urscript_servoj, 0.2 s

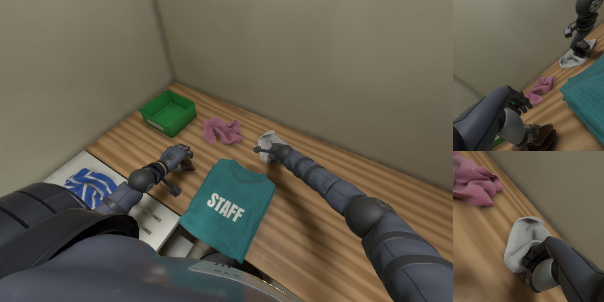R joints 51 5 -82 47 23 -41 60, 641 -22 16, 1 0 -100, 99 11 1, 9, tips 16 32 124, 21 56 125, 4 56 125, -12 56 122, -28 59 109. L joints -30 30 5 120 19 -28 7, 424 311 133, 42 0 -91, -90 16 -42, 35, tips 15 -22 124, 21 -72 126, 4 -72 125, -12 -72 122, -27 -75 109. Torso joints 847. Base. Head 20 54. Camera 117 25 749, 55 20 -81, 34 -94 0
servoj([0.8884, 0.0940, -1.4273, 0.8125, 0.3984, -0.7233, 1.0460]) # right
rq_move(232) # right
set_thumb([0.016, 0.032, 0.124]) # right
set_index([0.021, 0.056, 0.125]) # right
set_middle([0.004, 0.056, 0.125]) # right
set_ring([-0.012, 0.056, 0.122]) # right
set_little([-0.028, 0.059, 0.109]) # right
servoj([-0.5204, 0.5317, 0.0797, 2.0985, 0.3282, -0.4810, 0.1168]) # left
rq_move(162) # left
set_thumb([0.015, -0.022, 0.124]) # left
set_index([0.021, -0.072, 0.126]) # left
set_middle([0.004, -0.072, 0.125]) # left
set_ring([-0.012, -0.072, 0.122]) # left
set_little([-0.027, -0.075, 0.109]) # left
set_torso([0.847])
set_base([0.000, 0.000, 0.0000])
set_head([0.3517, 0.9506])

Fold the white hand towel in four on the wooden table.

servoj([0.8865, 0.0822, -1.4286, 0.7866, 0.4088, -0.7139, 1.0346]) # right
rq_move(250) # right
set_thumb([0.015, 0.036, 0.124]) # right
set_index([0.021, 0.052, 0.125]) # right
set_middle([0.004, 0.052, 0.125]) # right
set_ring([-0.012, 0.050, 0.122]) # right
set_little([-0.028, 0.054, 0.109]) # right
servoj([-0.5181, 0.5321, 0.0788, 2.0975, 0.3286, -0.4828, 0.1170]) # left
set_index([0.021, -0.072, 0.125]) # left
set_middle([0.004, -0.071, 0.125]) # left
set_base([0.000, 0.000, -0.0006])
set_head([0.3534, 0.9506])
